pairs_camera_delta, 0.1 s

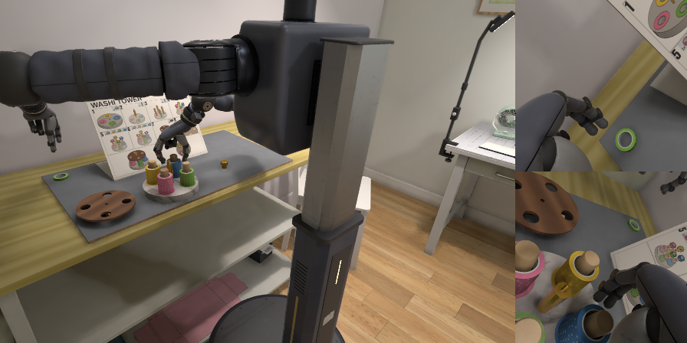R -284 -43 1065, -4 89 45, -99 3 -15, 54, tips 15 12 125, 24 80 125, 7 82 126, -10 40 61, -22 40 55. L -627 -87 973, -4 89 45, 42 43 -80, 59, tips 15 -10 124, 24 -84 125, 6 -84 125, -10 -40 66, -21 -39 59. Base. Camera 550, 4 -89 -45

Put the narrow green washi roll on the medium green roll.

R: position x=+1 y=-15 z=-7 grip=+1 thumb thumb_x=+0 thumb_y=+0 thumb_z=+0 index index_x=+0 index_y=+0 index_z=+0 middle middle_x=+0 middle_y=+0 middle_z=+0 ring ring_x=+0 ring_y=+1 ring_z=+3 little little_x=+1 little_y=+0 little_z=+1 | L: position x=-8 y=-2 z=+10 grip=+1 thumb thumb_x=+0 thumb_y=+0 thumb_z=+0 index index_x=+0 index_y=+0 index_z=+0 middle middle_x=+0 middle_y=+0 middle_z=+0 ring ring_x=+0 ring_y=+0 ring_z=+0 little little_x=+0 little_y=+0 little_z=+0 | base forward=+0 left=+0 turn_left=+0.0
